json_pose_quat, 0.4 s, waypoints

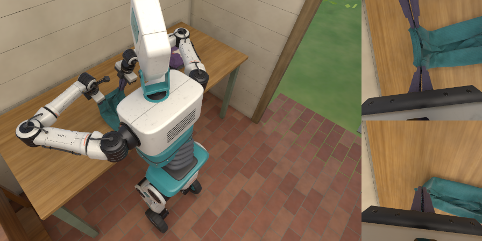R 473 -77 151, 34 17 -92, -94 2 -35, 4. L 475 75 151, 34 -18 -92, -94 2 -34, 4. Base. Camera -390 388 1053, 39 -46 -79, -74 -67 2
{"right": {"position": [0.473, -0.077, 0.151], "rotation": [0.184, -0.696, 0.691, -0.064], "gripper": 0.004}, "left": {"position": [0.475, 0.075, 0.151], "rotation": [0.060, -0.676, 0.711, -0.186], "gripper": 0.004}, "base": [0.000, 0.000, 0.000]}

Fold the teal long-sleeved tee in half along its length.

{"right": {"position": [0.434, -0.077, 0.174], "rotation": [0.236, -0.691, 0.673, -0.121], "gripper": 0.000}, "left": {"position": [0.435, 0.077, 0.173], "rotation": [0.112, -0.660, 0.704, -0.237], "gripper": 0.003}}
